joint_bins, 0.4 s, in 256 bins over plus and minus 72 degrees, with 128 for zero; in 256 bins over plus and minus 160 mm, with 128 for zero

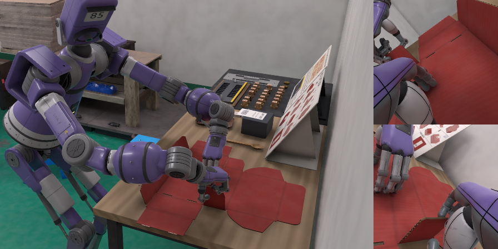R joints 88 30 -36 56 83 -66 -51, 683 -192 52, 13 17 -98, 57 79 21, 23, tips 16 20 107, 17 73 108, 6 43 74, -10 40 66. L joints 94 11 -57 56 82 -71 -52, 609 -25 16, 2 -1 -100, -12 99 -2, 89, tips 15 5 124, 21 -98 125, 4 -99 125, -12 -99 122. Torso joints 376. Base. Camera 940 -1153 764, -31 85 -43, 93 36 4

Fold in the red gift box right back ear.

130 127 128 125 131 124 123 59 128 128 128 128 128 128 128 128 128 128 128 128 128 128 128 128 128 128 128 195 128 128 128 128 128 128 128 128 128 128 128 128 128 128 128 128
